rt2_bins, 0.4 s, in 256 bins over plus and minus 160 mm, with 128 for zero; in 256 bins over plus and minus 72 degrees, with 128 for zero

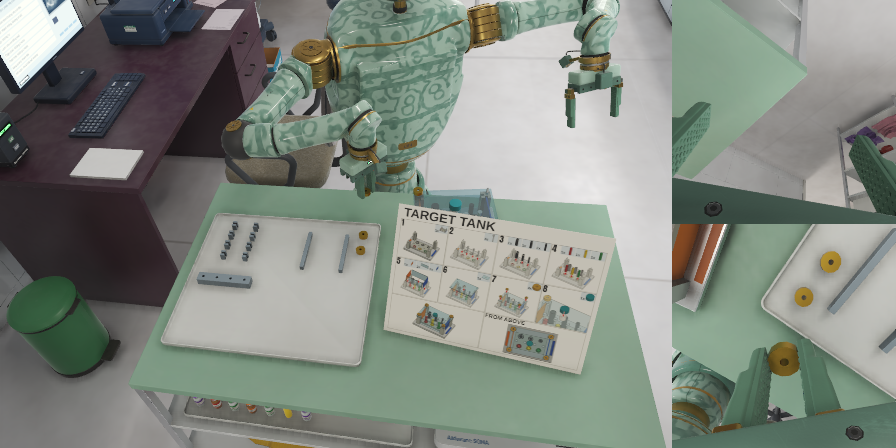R 393 -207 150, 1 2 -100, 39 -92 -1, 22. L 428 378 231, 38 0 -92, 0 100 -1, 110. Base. Camera 1312 -477 1056, -67 13 -73, 28 96 -8

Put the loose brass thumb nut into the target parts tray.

0 116 66 117 128 128 101 254 128 128 128 128 128 128 0 128 128 128
